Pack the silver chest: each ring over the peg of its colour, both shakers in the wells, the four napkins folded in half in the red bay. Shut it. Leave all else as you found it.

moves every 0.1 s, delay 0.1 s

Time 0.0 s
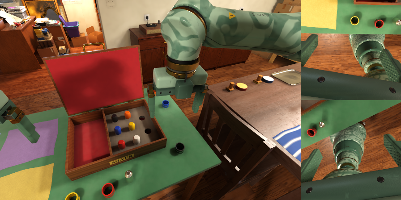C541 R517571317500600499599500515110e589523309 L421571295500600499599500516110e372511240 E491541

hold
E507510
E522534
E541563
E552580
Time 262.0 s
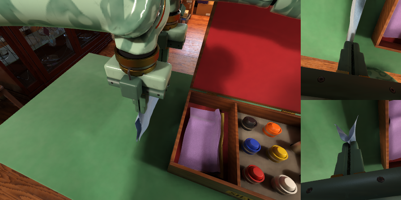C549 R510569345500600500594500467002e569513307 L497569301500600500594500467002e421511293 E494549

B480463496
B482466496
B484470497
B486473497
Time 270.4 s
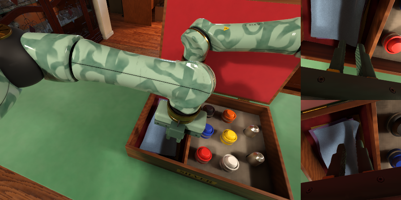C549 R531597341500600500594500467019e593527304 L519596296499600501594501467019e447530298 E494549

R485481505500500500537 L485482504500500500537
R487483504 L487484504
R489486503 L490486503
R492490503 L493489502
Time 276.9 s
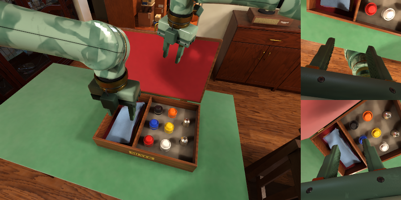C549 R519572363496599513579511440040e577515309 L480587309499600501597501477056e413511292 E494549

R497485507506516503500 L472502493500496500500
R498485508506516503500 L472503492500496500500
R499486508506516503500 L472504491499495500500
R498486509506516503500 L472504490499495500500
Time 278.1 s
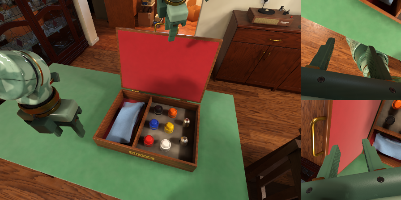C549 R517555375502592540517539410040e573508307 L444594298500600500600500496056e381517270 E494549

R499487511506514503500 L474507488500496501500
R499488510505514503500 L475507488500496500500
R499488510505513502500 L475507488500496500500
R499488511505512502500 L474507488500496500500
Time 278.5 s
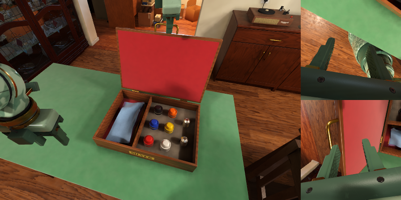C549 R516550380508588546496546411040e568507307 L432597293500600500600500502056e372522258 E494549

R499488511504511502500 L474507487500497500500e485520468
R500488510504510502500 L474508487500497501500e487522468
R499489510504508501500 L475508488500497501500
R499491509502505501500 L478506490
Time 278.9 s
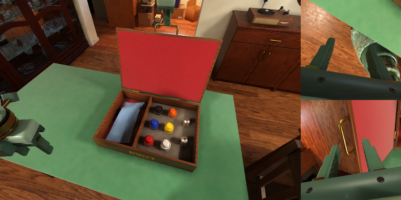C549 R516546385513586550480551416040e561506307 L421601288500600501600500507056e366530244 E494549

R499491507 L482504491499499500500
R500494505501501500500 L487504493499498500500
R500496504 L491503495
R500498502 L495501497
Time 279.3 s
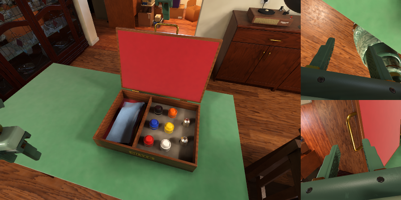C549 R515542388514585550477552418040e556506307 L414603285501600500600499510056e363535234 E494549

hold
hold
hold
R501502501500500500492
R501505503
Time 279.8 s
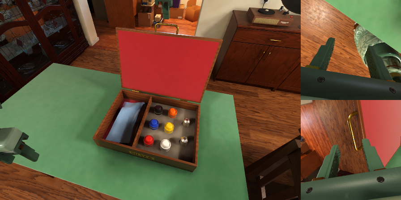C549 R515542389514585551477553418040e555506307 L413603284500600500600500510056e363536232 E494549

R501509505
R501512506500500500492
R502516508
R503519509
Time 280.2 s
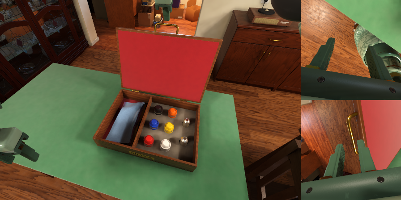C549 R516547391514585550477552418024e555509308 L413603284500600500600500510056e363536232 E494549

R503519510
R503518510
R503516509
R503513508
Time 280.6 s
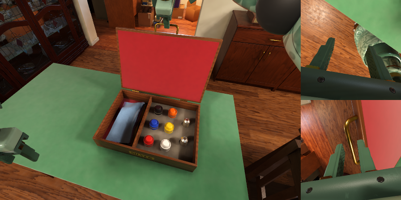C549 R517555396514585550477552418024e553514310 L413603284500600500600500510056e363536232 E494549

R502510506
R501506503
R500503501
R500501500
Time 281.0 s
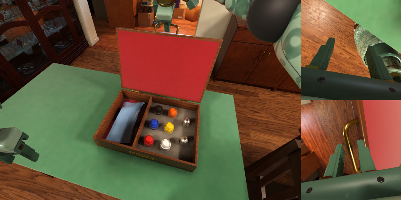C549 R518559398514585550477552418024e552518311 L413603284500600500600500510056e363536232 E494549

hold
hold
R500499500500500500492
hold
hold
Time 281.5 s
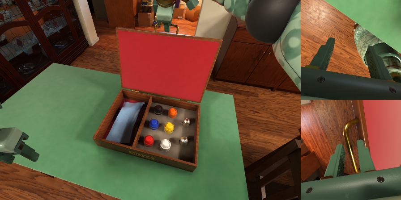C549 R518559398514585550477552418016e551518311 L413603284500600500600500510056e363536232 E494549

R501499499500500500493
hold
R501500499500500500497
hold
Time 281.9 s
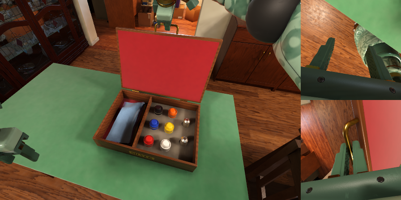C549 R518559398514585550477552418008e551518311 L413603284500600500600500510056e363536232 E494549

R500500500500500500497
R500500500500499500497
hold
L500500500
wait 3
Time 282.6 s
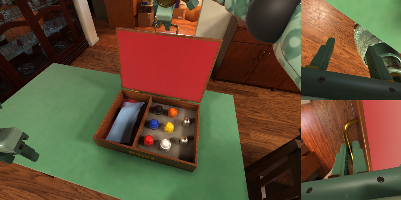C549 R518559398514585550477552418008e551518311 L413603284500600500600500510056e363536232 E494549

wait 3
R499500496
R498499492
R496498486
R495498481499500500500
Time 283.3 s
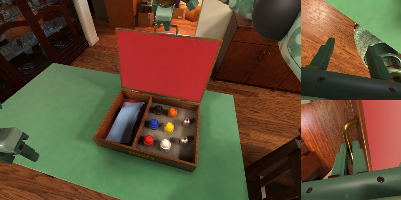C549 R517559396514585551477553418008e553517311 L413603284500600500600500510056e363536232 E494549

R493498475
R492498472498499500500
R491499470
R491500470
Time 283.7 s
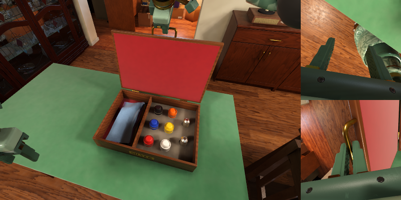C549 R514558386514586550476552418008e560512310 L413603284500600500600500510056e363536232 E494549

R491501471498500500500
R490502471
R490503471
R490503471
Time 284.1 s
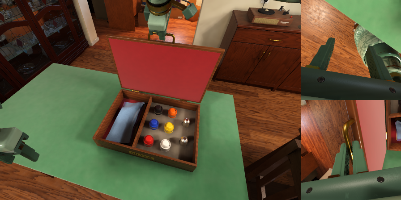C549 R511558373514586549476551417008e564508308 L413603284500600500600500510056e363536232 E494549

R490504471498499501500
R490505472
R491505475
R492505480499500500500
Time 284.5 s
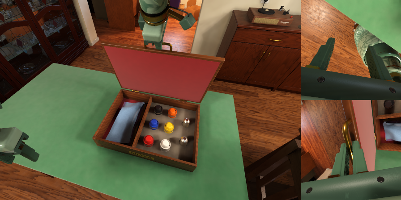C549 R508560361513587548476550416008e567505307 L413603284500600500600500510056e363536232 E494549

R493503486
R494502490
R496501495
hold
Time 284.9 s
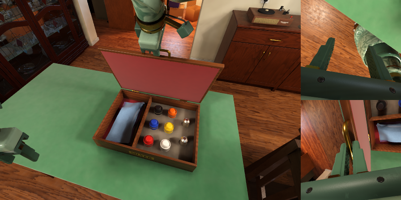C549 R506562355514587547476549416008e567505306 L413603284500600500600500510056e363536232 E494549

R497499500
hold
R497499500
R496500497
R496502493
R494504488
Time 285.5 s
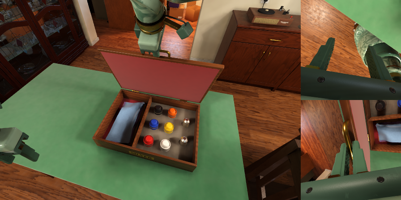C549 R506562355514587547476549416008e567505306 L413603284500600500600500510056e363536232 E494549

R493505483e500504502
R492508479499499501500e500504502
R492510476e498502501
R492512474499500501500e497502501
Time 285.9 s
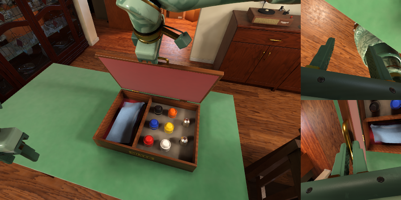C549 R504565348513587547476549416008e567505307 L413603284500600500600500510056e363536232 E494549

R492513474e495504502
R492514475499500500500
R493515475
R493516476499500501500
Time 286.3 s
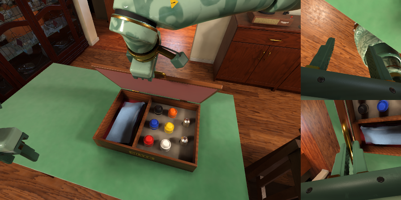C549 R501571337513588546476548415008e565507307 L413603284500600500600500510056e363536232 E494549

R493517477498500501500
R493517478
R493518478
R493519479
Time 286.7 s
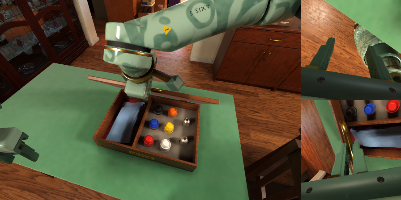C549 R499578327513589545476546415008e561510309 L413603284500600500600500510056e363536232 E494549

R494520479499500501500
R494521480
R494521481
R495522482499500500500
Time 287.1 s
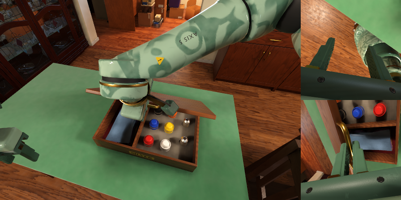C549 R497588318512589544476546414008e556514310 L413603284500600500600500510056e363536232 E494549

R495523483
R495523484498500501500
R495523484
R496524485
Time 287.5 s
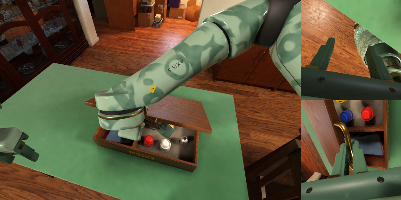C549 R495598310512590543476544414008e550521312 L413603284500600500600500510056e363536232 E494549

R496525486
R496525487499501500500
R497525488
R497526489499500501500
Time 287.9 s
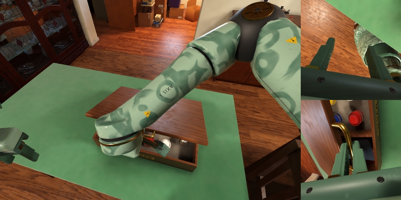C549 R493609305512590542476544413008e544529312 L413603284500600500600500510056e363536232 E494549

R497527489
R498527490499500501500
R498526491
R499526493499501501500
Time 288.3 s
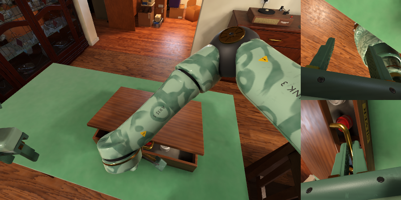C549 R492621300512590541477543413008e540537311 L413603284500600500600500510056e363536232 E494549

R499527493
R499524495499501501500
R500519496e501519498
R500513497
